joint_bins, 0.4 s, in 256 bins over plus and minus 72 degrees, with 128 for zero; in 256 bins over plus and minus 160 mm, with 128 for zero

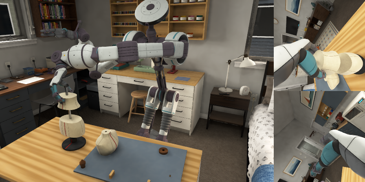R joints 32 53 27 137 -147 65 -60, 604 -450 673, 87 49 5, 49 -87 2, 119, tips 21 -14 152, 30 130 154, 6 130 155. L joints 114 -6 -100 68 60 -111 77, 755 -152 325, -17 50 -85, -94 -34 -1, 80, tips 22 -9 154, 30 -107 155, 6 -111 154. Torso joints 512. Camera 1344 821 754, -74 -57 -35, -60 80 -2

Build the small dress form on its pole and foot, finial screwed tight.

128 128 128 128 128 128 128 255 128 128 128 128 128 128 128 128 128 117 127 129 125 119 130 128 139 128 128 128 128 128 128 128 128 128 129
